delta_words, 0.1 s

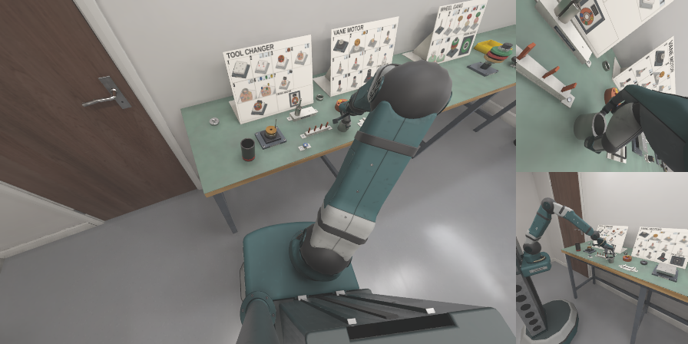R 410 582 635, 38 92 3, -6 0 100, 29, tips 15 14 124, 15 71 125, 6 44 63. Base. Camera 1483, 0 85 52, 100 0 0

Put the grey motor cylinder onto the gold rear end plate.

R left 2 near 1 ccw 6 tipright 6 close 14t500503500i500497500
